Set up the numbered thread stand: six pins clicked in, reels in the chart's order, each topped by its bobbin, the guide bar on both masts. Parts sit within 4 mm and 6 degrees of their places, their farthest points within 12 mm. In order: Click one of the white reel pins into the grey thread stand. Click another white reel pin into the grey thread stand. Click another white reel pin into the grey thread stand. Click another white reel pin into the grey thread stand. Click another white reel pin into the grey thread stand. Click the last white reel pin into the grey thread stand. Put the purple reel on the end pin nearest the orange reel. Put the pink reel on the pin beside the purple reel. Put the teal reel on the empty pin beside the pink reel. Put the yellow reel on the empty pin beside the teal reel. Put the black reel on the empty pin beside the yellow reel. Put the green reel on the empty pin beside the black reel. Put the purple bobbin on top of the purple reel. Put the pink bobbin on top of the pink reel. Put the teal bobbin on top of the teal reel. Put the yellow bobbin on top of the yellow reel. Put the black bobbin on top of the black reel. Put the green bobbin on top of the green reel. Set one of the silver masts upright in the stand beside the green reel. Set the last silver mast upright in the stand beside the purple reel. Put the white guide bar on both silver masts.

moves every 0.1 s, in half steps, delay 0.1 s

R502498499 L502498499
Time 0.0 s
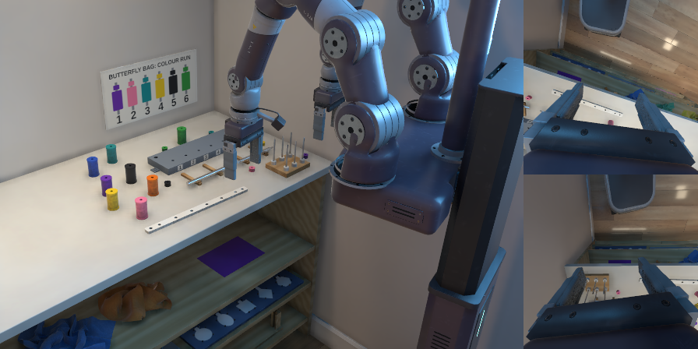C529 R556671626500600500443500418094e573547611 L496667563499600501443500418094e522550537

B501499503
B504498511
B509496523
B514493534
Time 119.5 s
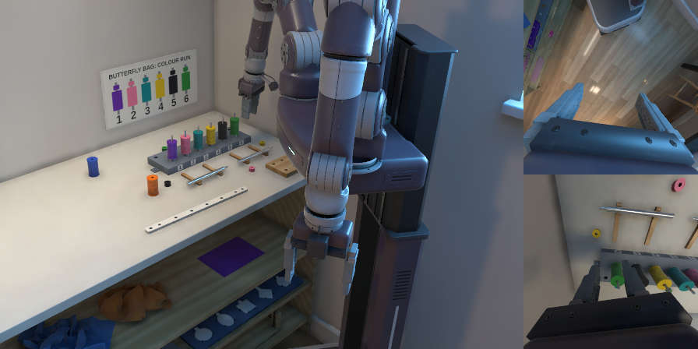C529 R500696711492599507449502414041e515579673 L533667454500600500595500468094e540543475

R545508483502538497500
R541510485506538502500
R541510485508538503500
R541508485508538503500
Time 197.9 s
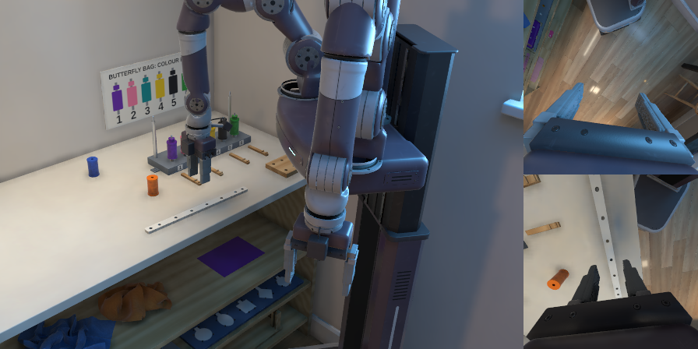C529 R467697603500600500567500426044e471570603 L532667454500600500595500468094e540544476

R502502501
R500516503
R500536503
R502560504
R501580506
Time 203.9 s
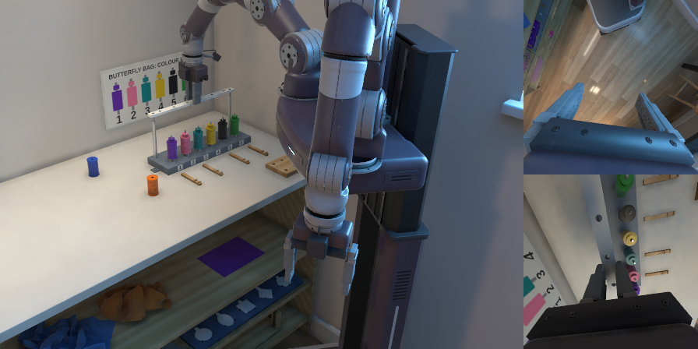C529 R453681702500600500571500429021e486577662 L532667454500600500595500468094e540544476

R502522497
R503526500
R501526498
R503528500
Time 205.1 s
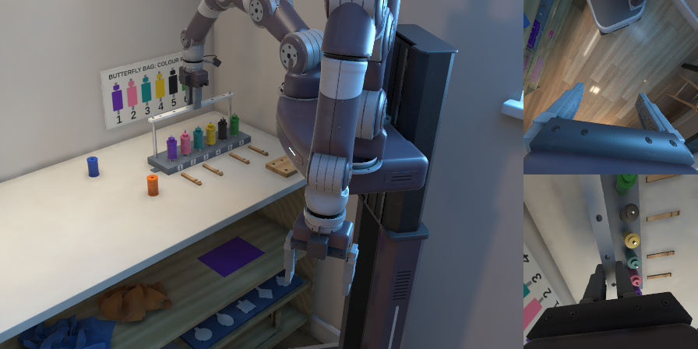C529 R453685702500600500571500429021e486581663 L533667454500600500595500468094e540544476

hold
R504500498500500500511
hold
hold
R500498500
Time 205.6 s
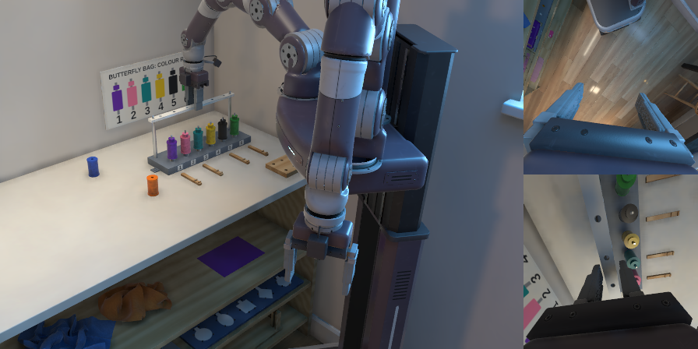C529 R454686702500600500571500429032e486581663 L532667454500600500595500468094e540544476

R500490500
R501478498
R512464487
R528456466
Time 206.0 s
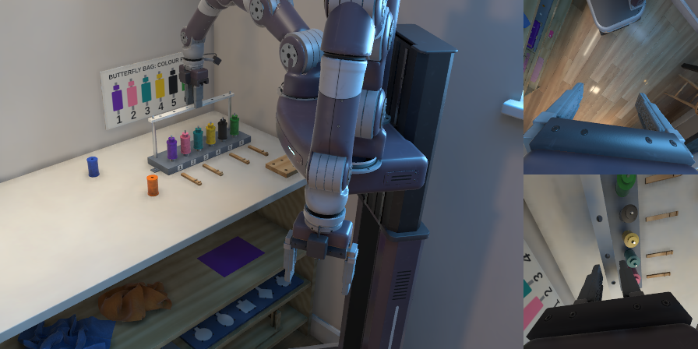C529 R454683701500600500571500429032e486579663 L532667454500600500595500468094e540544476

R545460446
R559472429
R567484423
R567488423
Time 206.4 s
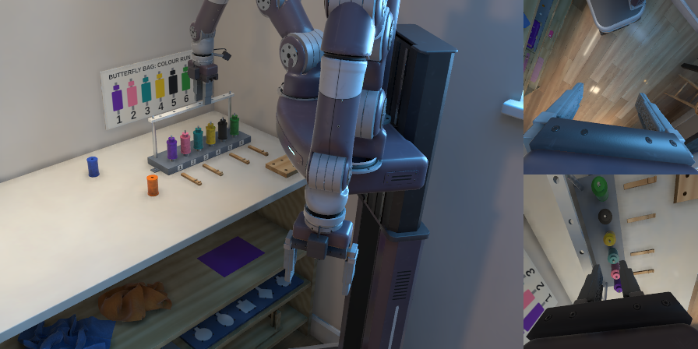C529 R464676689499600501571501429032e491566657 L532667454500600500595500468094e540544476

R556490434
R542494454
R525496473
R511498488
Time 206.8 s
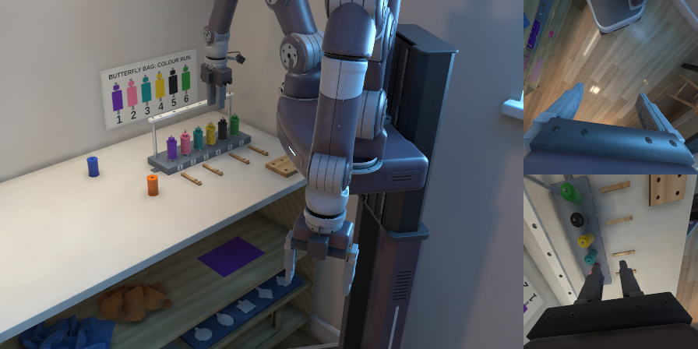C529 R474674678499600501571501429032e496557651 L533667454500600500595500468094e540544476

R502500497
hold
hold
hold
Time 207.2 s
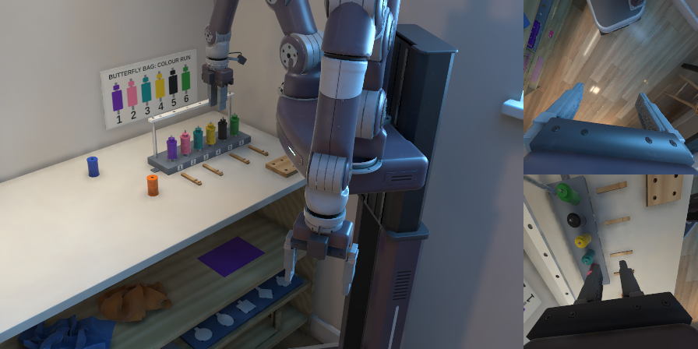C529 R475675677500600500571500429032e497556650 L532667454500600500595500468094e540544476

hold
hold
hold
hold
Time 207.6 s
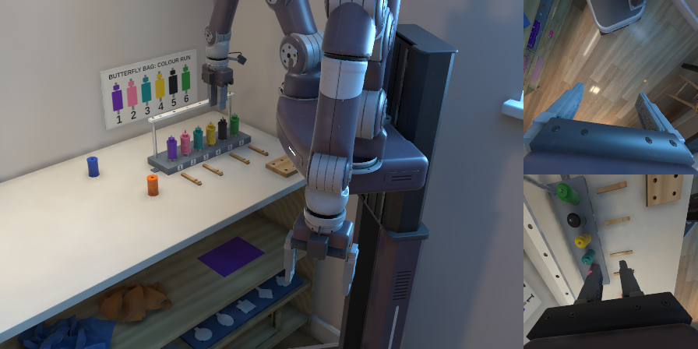C529 R475675677500600500571500429032e497556650 L533667454500600500595500468094e540544476

hold
hold
hold
hold
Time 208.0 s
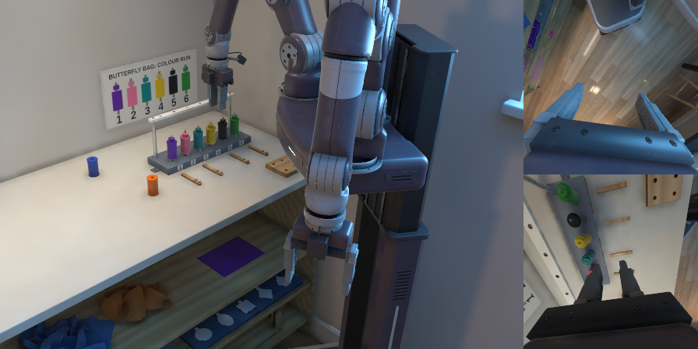C529 R475675677500600500571500429032e497556650 L533667454500600500595500468094e540544476

done
